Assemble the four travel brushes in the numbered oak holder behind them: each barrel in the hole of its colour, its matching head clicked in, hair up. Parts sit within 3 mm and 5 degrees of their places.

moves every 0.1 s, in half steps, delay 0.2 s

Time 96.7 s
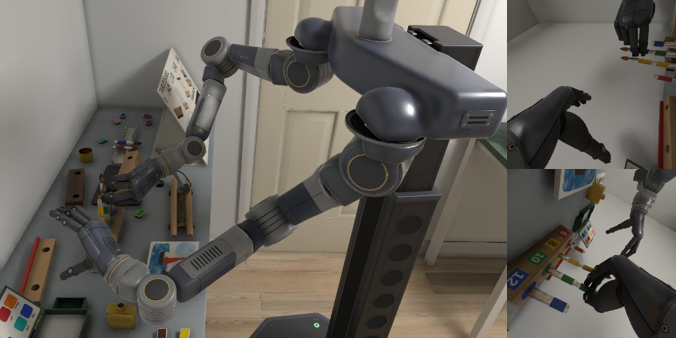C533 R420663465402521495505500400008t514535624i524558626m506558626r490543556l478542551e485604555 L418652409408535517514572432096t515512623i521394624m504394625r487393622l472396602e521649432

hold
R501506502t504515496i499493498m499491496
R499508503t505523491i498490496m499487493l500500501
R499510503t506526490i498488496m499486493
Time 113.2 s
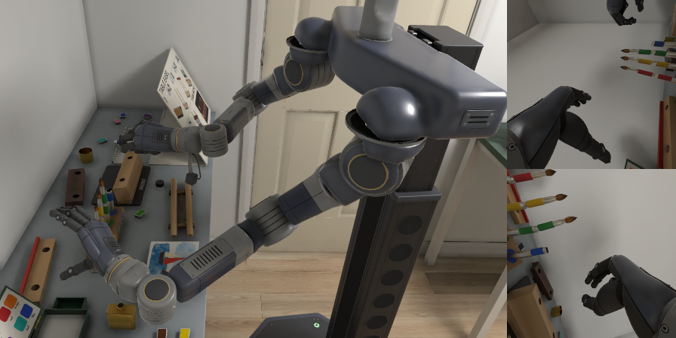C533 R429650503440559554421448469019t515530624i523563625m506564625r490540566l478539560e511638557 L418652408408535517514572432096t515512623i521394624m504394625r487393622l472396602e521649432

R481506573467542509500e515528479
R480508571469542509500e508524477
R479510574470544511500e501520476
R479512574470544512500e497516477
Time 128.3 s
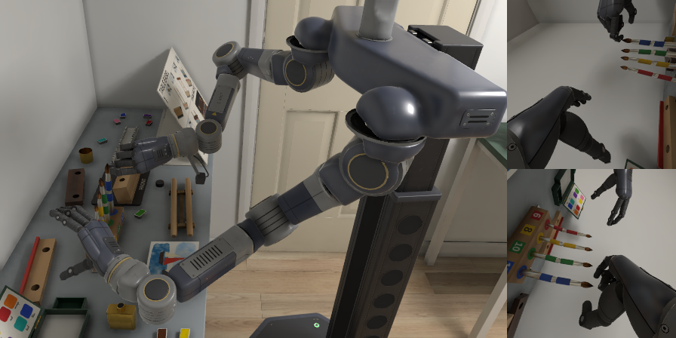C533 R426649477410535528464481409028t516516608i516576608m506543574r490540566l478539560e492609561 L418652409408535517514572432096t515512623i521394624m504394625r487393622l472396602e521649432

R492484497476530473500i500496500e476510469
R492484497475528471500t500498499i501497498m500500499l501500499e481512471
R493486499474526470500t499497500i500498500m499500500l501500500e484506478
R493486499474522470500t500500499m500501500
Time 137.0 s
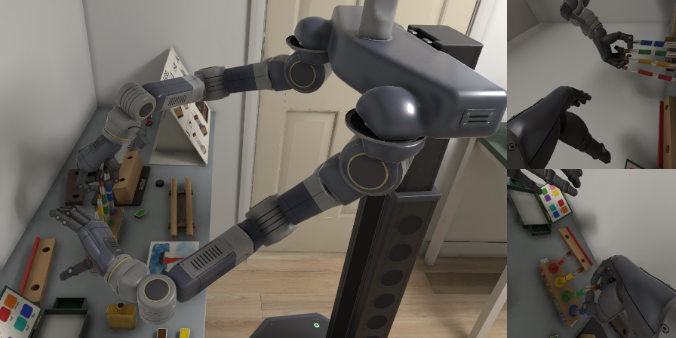C533 R418658464499599510415505447004t518533606i518560608m506543574r490540566l479539560e480618540 L418652408408535517514572432096t515512623i521394624m504394625r487393622l472396602e521649432

Rt500502500i501495499
Rt500503500i501495499
Rt501503498i501496497
Rt501512493i502489492m500500497r500501498l500500498
Rt502519487i504482486r500500497
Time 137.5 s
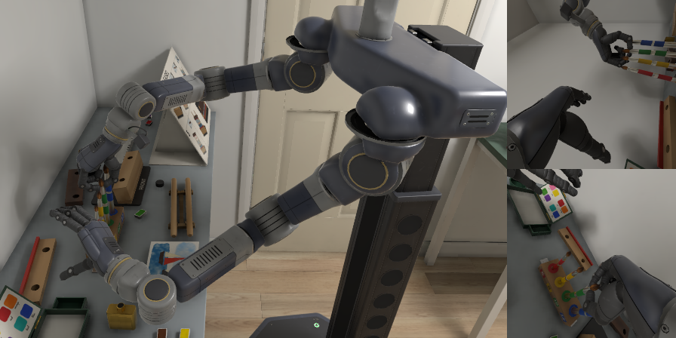C533 R418658464499599510415505447000t518534607i519555608m506543574r490540566l479539560e480618540 L418652408408535517514572432096t515512623i521394624m504394625r487393622l472396602e521649432

Rt503521486i504480485m500500497l501500497
R504498498498500501500t503522486i503479485m500500497r500500497
R503498501493498503500i504479484m500500497r500500497l501501498
R500498506485498506500m500500497l500500498e518514523
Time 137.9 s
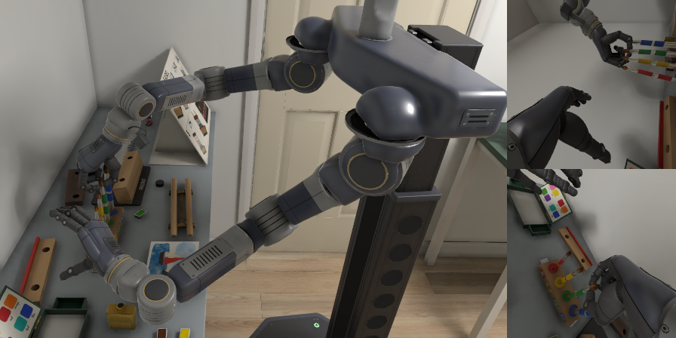C533 R418658464499599510415505447000t518535606i519555608m506543571r490540563l479539557e480618540 L418652408408535517514572432096t515512623i521394624m504394625r487393622l472396602e521649432

R501498508482500508500t503522485m500500497r500500497l500500498
R503500507483500507500
R502506504491500504500m500500497r500501497l500501498
R502516499
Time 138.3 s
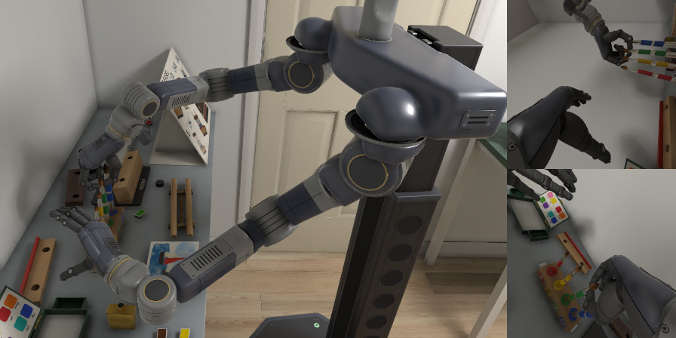C533 R418658465495600501416496446000t518535606i519555609m507543568r490540560l479540555e484621545 L418652408408535517514572432096t515512623i521394624m504394625r487393622l472396602e521649432

R502524499501500497500
R500532500i505478483m500501498r500501498l500501498
R500530500504500494500
R500528500507500491500
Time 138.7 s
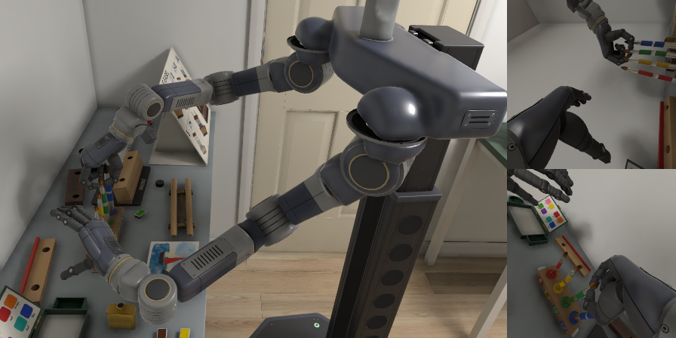C533 R418659465493600496416492446000t518536605i519556609m507543565r490541558l479541553e486623546 L418652408408534517514572432096t515512623i521394624m504394625r487393622l472396602e521649432

R498528501508500488500t502521488m500501499r499501499
R500528500510500487500
R500530500510502487500
R500530500508502488500
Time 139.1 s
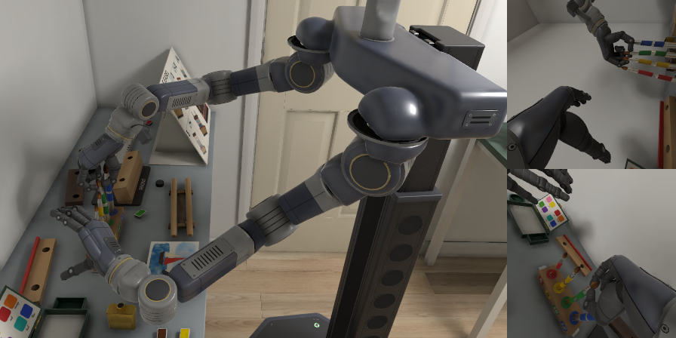C533 R417659464497600498416496446000t518536604i519556608m507545563r490542556l478541551e484622544 L418652408408534517514572432096t515512623i521394624m504394625r487393622l472396602e520649431

hold
hold
hold
R507528506500500500500
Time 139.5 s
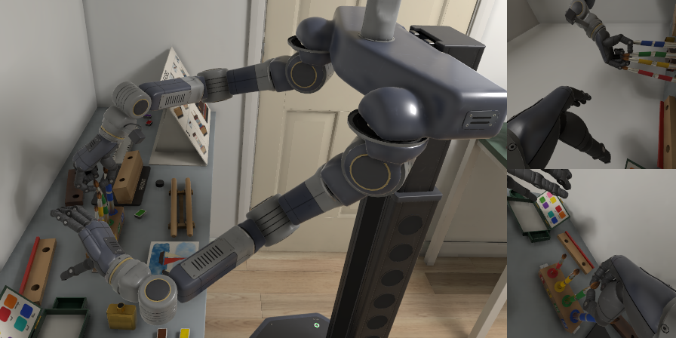C533 R416659464502600501415502447000t518536605i519556608m507545563r490542556l478542551e481619541 L418652408408534517514572432096t515512623i521394624m504394625r487393622l472396602e520649431

R510528509497500503500
R511530511493500505500
R510530509493500505500
R510530509493500505500
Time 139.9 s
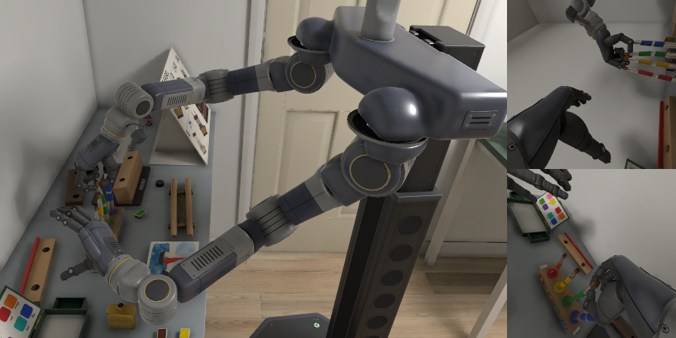C533 R416659464499600499415499447000t518536604i519556608m507545563r490542556l478542551e483621543 L418652408408535517514572432096t515512623i521394624m504394625r487393622l472396602e520649431

R509530507495500504500
R509530505498500501500
hold
hold
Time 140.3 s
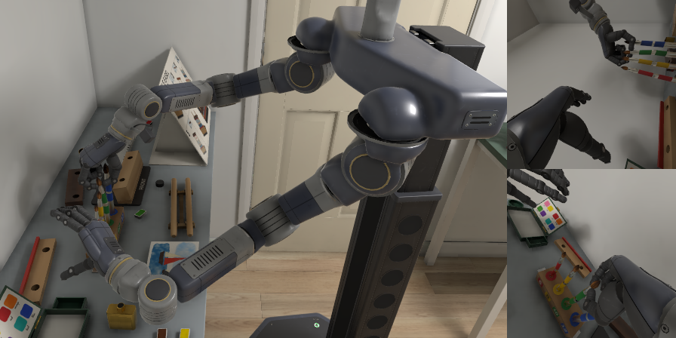C533 R417659465493599492416489447000t518536604i519557608m507545563r490542556l478542551e488626546 L418652408408534517514572432096t515512623i521394624m504394625r487393622l472396602e520649431

hold
R507530506500500500500
R509532507497500503500e519516509
R511532506498500505500
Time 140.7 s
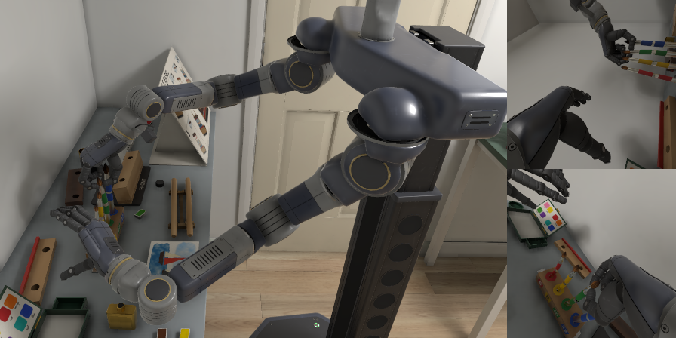C533 R417659465491599490416487447000t518536604i519557608m507545563r490542556l478542551e489626547 L418652408408534517514572432096t515512623i521394624m504394625r487393622l472396602e520649432

R509524505496500506500
R507518501494500507500t503516491i504483487r500501500
R509504501494500507500t503517490i504483488
Rt503518489
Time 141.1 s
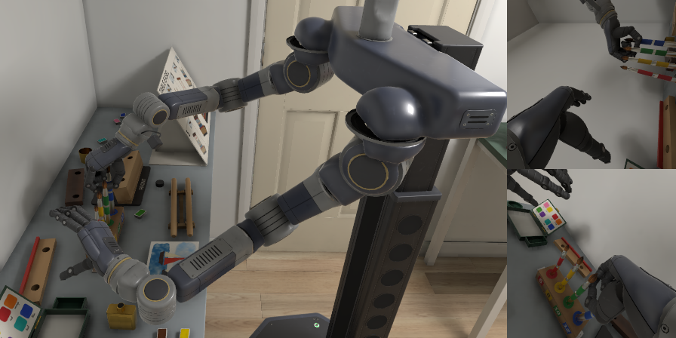C533 R418664467487598486417481448000t518541603i520550606m507545563r490542556l478542551e494631549 L417652409408535517514572432096t515512623i521394624m504394625r487393622l472396602e521649432

Ri504482487
Rt503519488i504481486
R502498499
Rt503519487
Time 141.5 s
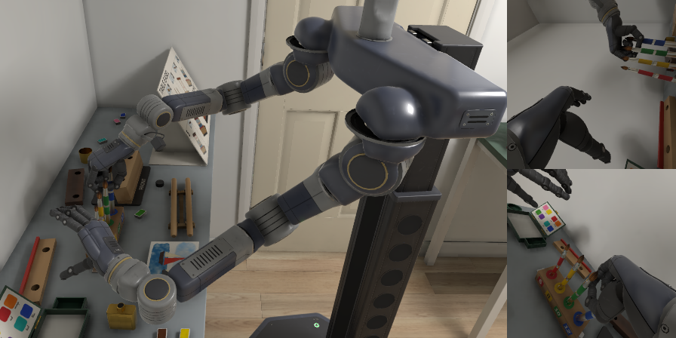C533 R419664467485598485417480448000t518541604i519550607m507545563r490543556l478542551e495632550 L418652409408535517514572432096t515512623i521394624m504394625r487393622l472396602e521649432

Ri505482485 L504498498
Rt504518486i505483485
Ri505484485
Rt504516487i505485486r500501499l500501499
Rt503512490i504489490m500501498r500501498l500501498
Rt502508493i503492493m500500498
Rt501504495i502496495m500500499r500499500l500499500
Rt500495500i500507500m500498505r500500503l502497503
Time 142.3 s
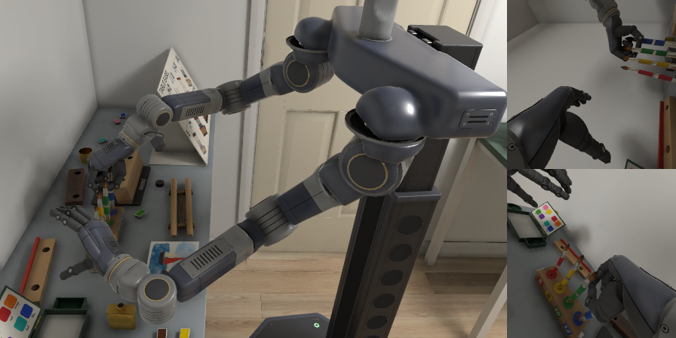C533 R418663467485598485417480448000t518541604i520550606m507546561r490544554l478543550e495631550 L418652408408535517514572432096t515512623i521394624m504394625r487393622l472396602e521649432

Rt499485502i498518502m500497509r500497509l501497507
Rt499483504i497519503m500499512r500498507
Rt500488502
Rt500496501i499504501r500500502l500500502
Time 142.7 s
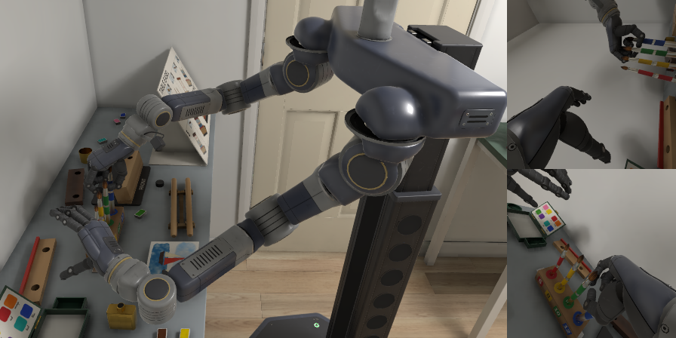C533 R419663467486598485417480448004t517533604i520561607m507543567r490541560l479539554e495631550 L418652409408535517514572432096t515512623i521394624m504394625r487393622l472396602e521649432

R502492499t500501500i499499500r500500502l500500502
R502484499r500500502
R502478499t500502500i499498499r500500502l500500502
R502476499r500500502
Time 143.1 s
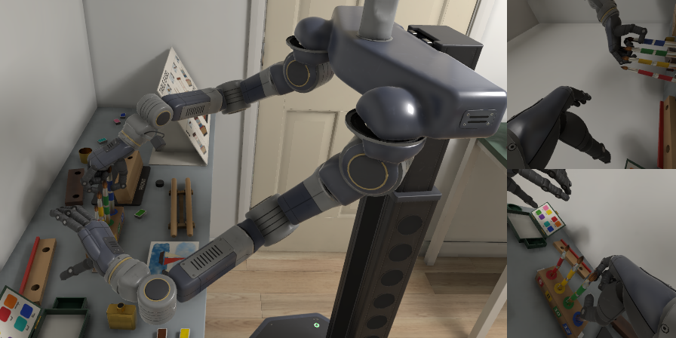C533 R419662467485598485417480448016t517526606i518569608m507544574r490541564l478539558e495631550 L418652408408535517514572432096t515512623i521394624m504394625r487393622l472396602e521649432

R502482499i500498500l501500501
Rt500501500r500499501l501500501
hold
hold
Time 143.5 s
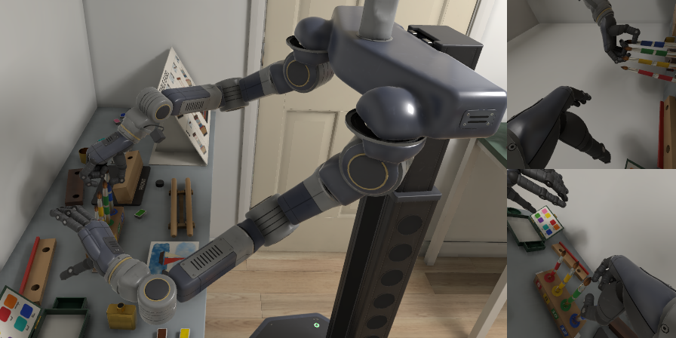C533 R419659467485598485417480448013t517527606i518567608m507544574r490541566l478539559e494629550 L418652408408535517514572432096t515512623i521394624m504394625r487393622l472396602e521649432

R505500491514500498500t501501501i500499500
R508502484526502495500
R509502479533502495500t500501500
R507502482531502496500
R506500489518500497500
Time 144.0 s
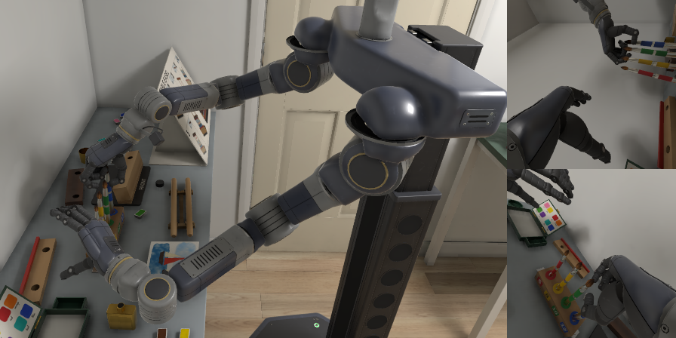C533 R420659465488599498416488447011t518528607i518565608m507544574r490540566l479539560e487624545 L418652409408535517514572432096t515512623i521394624m504394625r487393622l472396602e521649432

R505498496506500500500
hold
R503498501t500503500i500496500 L503498501
Rt500504500i500495500
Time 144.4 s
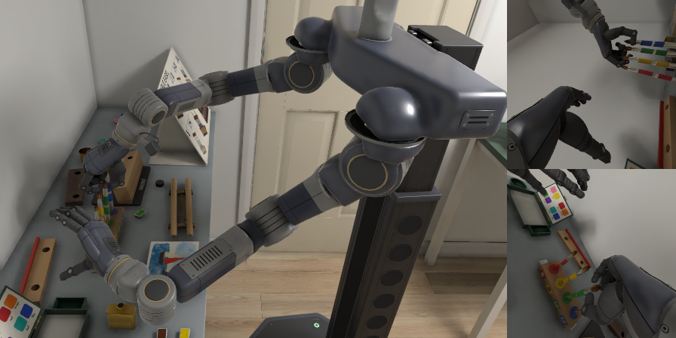C533 R420659464489599510416496446011t517529606i518565608m507544574r490540566l479539560e483622542 L418652408408535517514572432096t515512623i521394624m504394625r487393622l472396602e521649432

Ri500495500
Rt500503500i501495500
Ri501495500
Rt500502500i501495500
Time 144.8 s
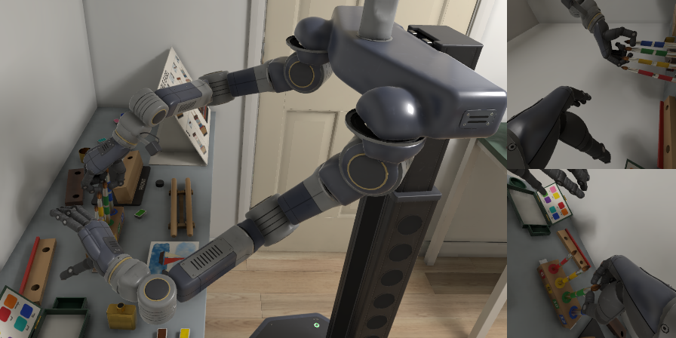C533 R420659464489599510416496446005t517532606i518561608m507544574r490540566l479539560e483622542 L418652408408535517514572432096t515512623i521394624m504394625r487393622l472396602e521649432

Rt500502500i500495500
Rt500503500i500495500
Rt501506496i501493495m500500499r500500499l500500499
Rt502515490i503486489m500500497r500500497l500500497
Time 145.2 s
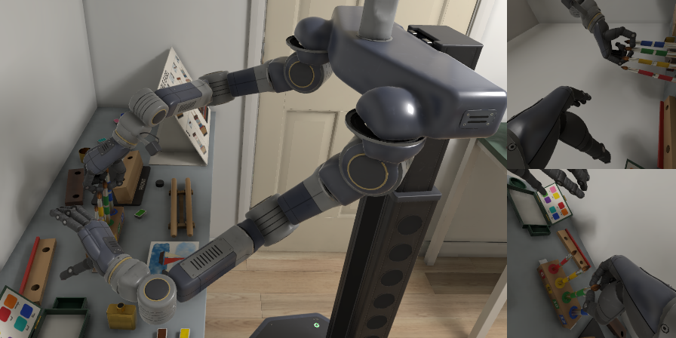C533 R420659464489599510416496446000t517534607i519556609m507544574r490540566l479539560e483622542 L418652408408535517514572432096t515512623i521394624m504394625r487393622l472396602e521649432

R502500499499500498500t503521485i505480483
R497498503495500493500i505480484m500500497r500500497l501500497
R495498509489500489500t502519489i504482487m500500497r500500497l501501498e501494508
R492496512488500488500t502515492i503485491m500500497l501501498e504496509
R491498510488500488500t501511494i502489493m500500497r500500497l500500498e503502503
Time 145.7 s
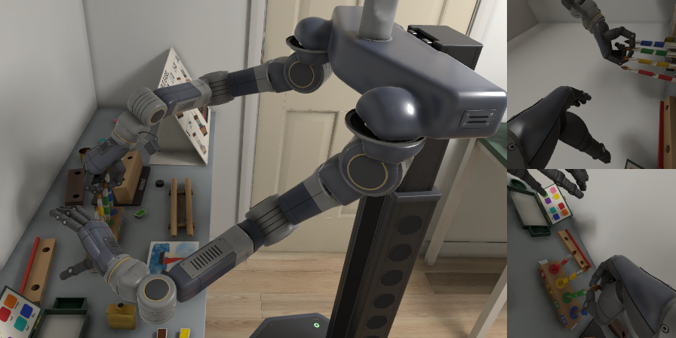C533 R420659464493600507416497446000t518535606i519555608m507544570r490540563l479539556e483621543 L418652408408535517514572432096t515512623i521394624m504394625r487393622l472396602e521649432

R495504504492500492500m500500497r500500497l500500498e503504501
R501512502m500500497l500500498
R504516500t502513493i499487492m500500497r500501497l500501498
R504522500t502515492i498486491m500500497l500501498
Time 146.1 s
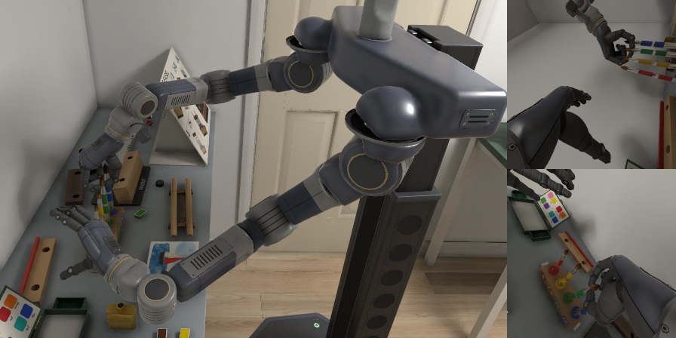C533 R418659466499600500416499446000t517535606i523555608m507544567r490540560l479540554e484622544 L418652409408535517514572432096t515512623i521394624m504394625r487393622l472396602e521649432

R503528501t503517490i499484489m500501498
R503530501501500497500t503520489i503481487r499501499l500501499
R503528501t504522487i505479485m500501499l500501499
Rt503522486i504478484r499502499
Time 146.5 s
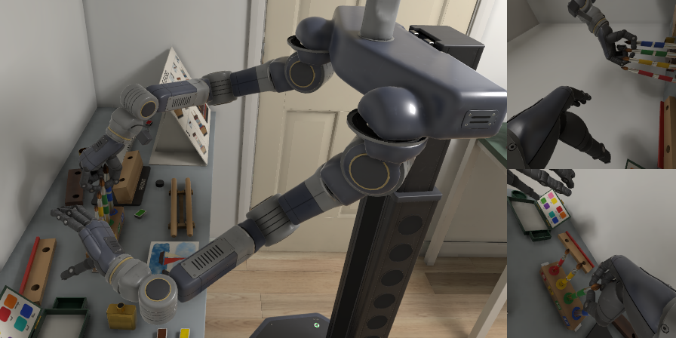C533 R418661466499600499416498446000t517535606i519556608m507544563r490541557l478541552e485623544 L418652408408534517514572432096t515512623i521394624m504394625r487393622l472396602e521649432

R504528500i505478484
hold
hold
R506522504502500499500
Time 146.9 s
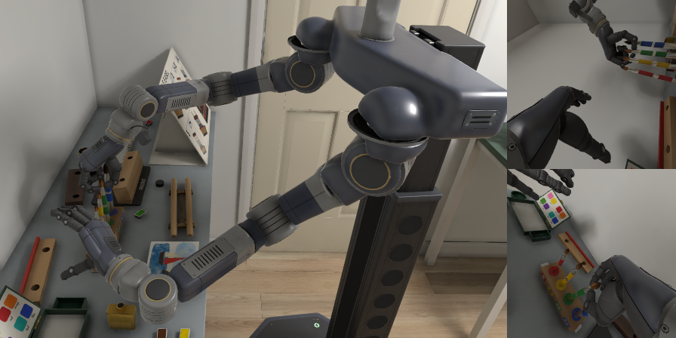C533 R418661465499600498416498446001t517535605i519556608m507545563r490542556l478542551e485623544 L418652408408534517514572432096t515512623i521394624m504394625r487393622l472396602e521649432

R506514504501500502500
R505508502499500503500
R505504502497500503500t503517491i504482489
R505502502t501506497i501493497
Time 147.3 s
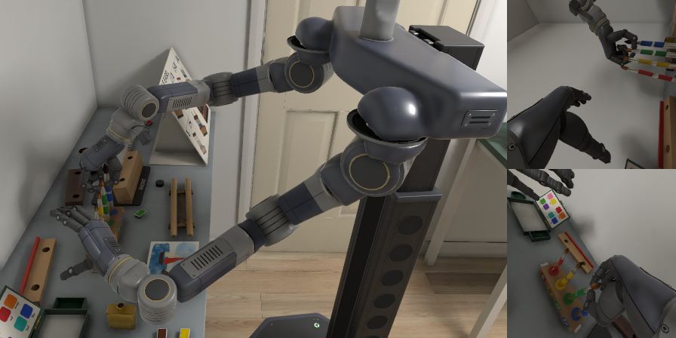C533 R418661466497600498416497446001t517535606i519556608m507545563r490542556l478542551e485624544 L418652408408535517514572432096t515512623i521394624m504394625r487393622l472396602e520649432

Rt500499500i500501500
Rt500497500i500502499
Rt500496500i500504499
Rt500495501i499505500
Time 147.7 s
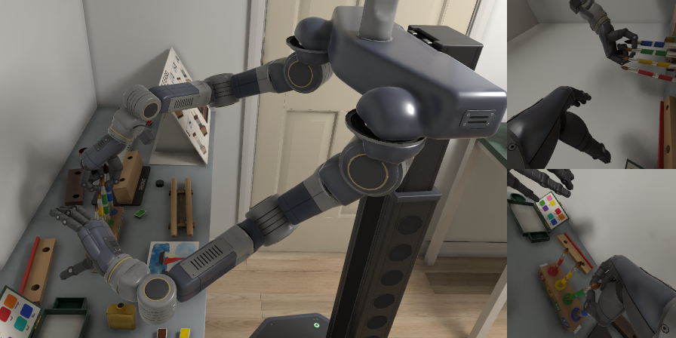C533 R418661466496600496416495446001t517535606i518556608m507545563r490542556l478542551e487625545 L418652409408535517514572432096t515512623i521394624m504394625r487393622l472396602e521649432

Rt500495500i499508500m500499505r500500503l500498504
Rt500498500i499506500m500498507r500499504l500499503
Rm500499508r500498507l501498506
Rm499500506r500499504l501500503
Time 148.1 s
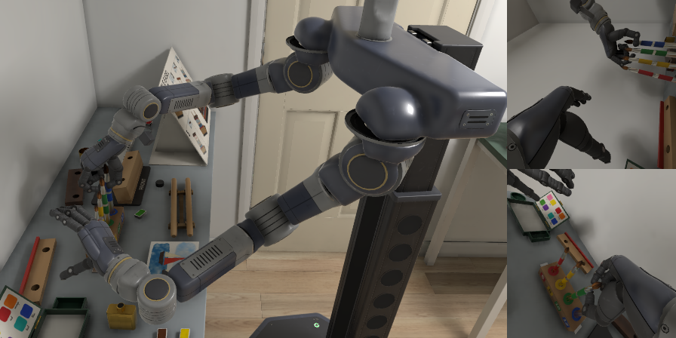C533 R418661466496600497416495446011t517528606i518564608m507544566r490542558l478540553e487625545 L418652409408535517514572432096t515512623i521394624m504394625r487393622l472396602e521649432

R502496499t501500500m499500505r500501504l500500503
R502484499r500500502l500500502
R503468497m500500502r500500502
R505458485503500501500
